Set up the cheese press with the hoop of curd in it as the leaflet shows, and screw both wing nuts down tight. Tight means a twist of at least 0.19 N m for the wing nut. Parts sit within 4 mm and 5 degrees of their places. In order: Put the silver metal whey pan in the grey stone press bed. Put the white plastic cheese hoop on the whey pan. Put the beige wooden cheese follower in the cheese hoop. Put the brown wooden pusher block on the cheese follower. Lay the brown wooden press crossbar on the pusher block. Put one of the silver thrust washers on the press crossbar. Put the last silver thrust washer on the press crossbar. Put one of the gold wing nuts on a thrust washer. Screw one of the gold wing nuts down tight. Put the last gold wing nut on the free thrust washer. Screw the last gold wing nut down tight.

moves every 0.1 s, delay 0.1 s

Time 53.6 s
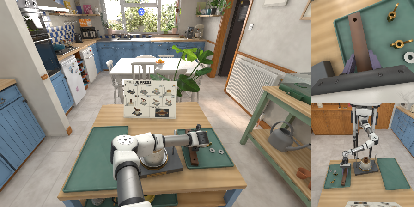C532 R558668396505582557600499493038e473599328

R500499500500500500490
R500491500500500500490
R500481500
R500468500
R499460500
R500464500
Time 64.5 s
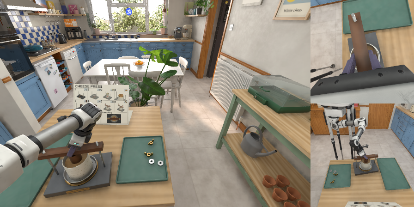C532 R406627351444583491483498598037e418565269

hold
R500501500
hold
hold
R500501500500500500513
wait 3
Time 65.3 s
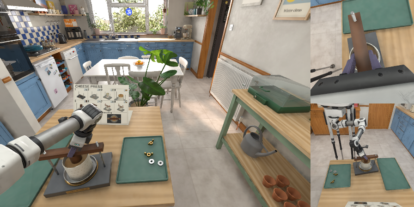C532 R406628351444582491482498598037e418565269

hold
R500500500
hold
hold
R500491500
R501481500500501500497
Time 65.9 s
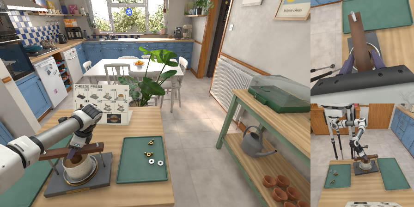C532 R406628351444583491482498598050e418565269

R507467502500506499500
R516460504500512499500
R532462508500515498500
R546471510500515498500
R554477512500515498500
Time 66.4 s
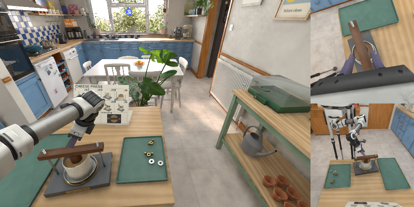C532 R419610354445584502502498600047e420555267

R555481512500515498500
R556486512499516498500
R557492511499516498500
R559502512499517498500
R558510512499517498500
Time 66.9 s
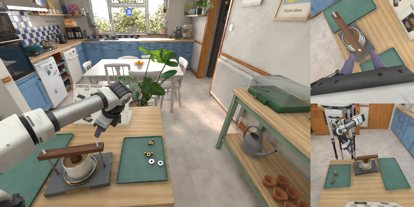C532 R448604360451585516530499595047e425551276

R555521511499517498500
R552528510499516498500
R549534509499516498500
R547537509499516498500
R545539509499515498500
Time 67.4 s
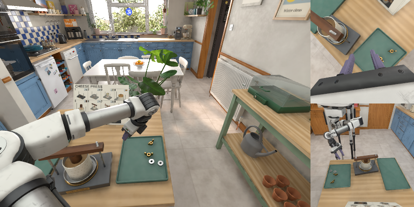C532 R475618365459587528556500583047e429558290

R543541508499515498500
R538546507499516498500
R532550506499517498500
R524551504499516498500
R516548503499514498500
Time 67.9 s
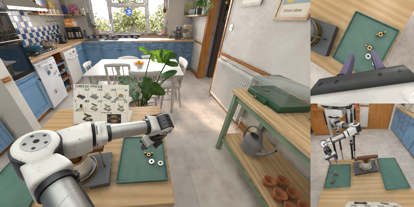C532 R493642368471589536577500564047e434570301

R508537501499510498500
R503524501500507499500
R500512500
R500505500
hold
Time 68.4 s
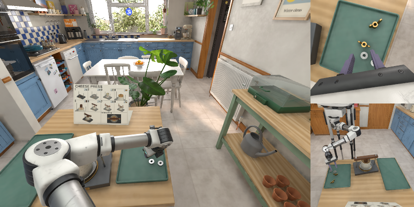C532 R495654369476589538583499555047e434577302

hold
hold
R500505500
R500512500
R500521500
R500527500
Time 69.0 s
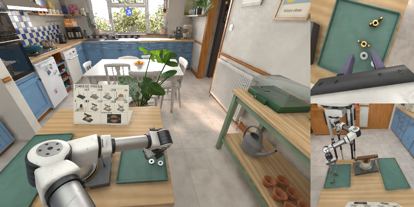C532 R495659369476589538583499555047e434580303

R500526500
R500521500
R500515500
R500512500
hold
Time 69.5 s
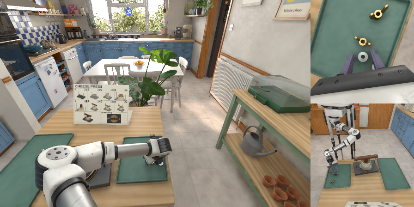C532 R495669369476589538583499555047e435586304

R500502500
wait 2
R500500500500500500460
R500500500500500500460
R500500500500500500460
hold
R500500500500500500460
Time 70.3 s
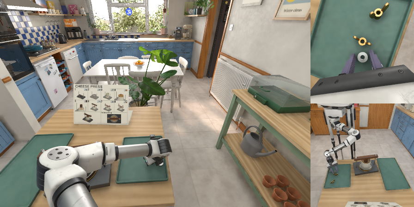C532 R495669369476589538583499555029e435586304

hold
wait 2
R499496500
R499489500
R499478500500499500500
R497465500500498500500
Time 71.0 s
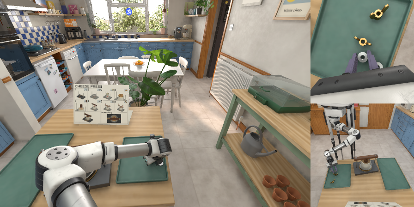C532 R495666369476589538583499555028e435583303

R493455499499497500500
R488448498500496500500
R481447497500495500500
R476448495500495500500
R470450495500496500500
